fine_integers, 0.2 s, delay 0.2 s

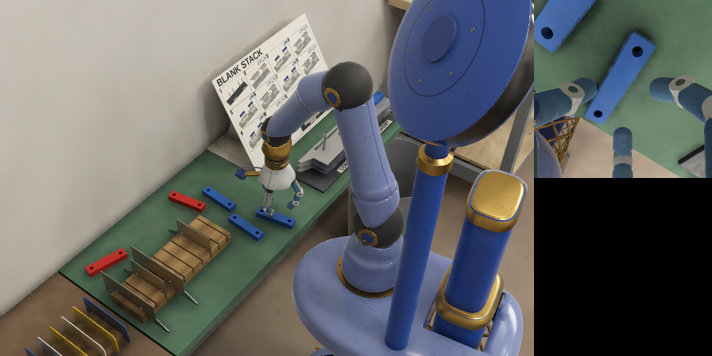R 358 -93 50, -1 0 -100, 2 -100 0, 50, tips 0 -33 147, 29 17 147, -29 16 146. Base. Camera -226 1026 1379, 34 -63 -70, -88 -47 -1
35839,-9322,5004,31403,310,-79,5004,0,-3314,14672,2856,1651,14653,-2867,1620,14628,0,0,0

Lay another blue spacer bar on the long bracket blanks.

35772,-9394,2816,31405,324,-71,4468,0,-2914,14672,2556,1501,14653,-2567,1470,14628,6,7,0
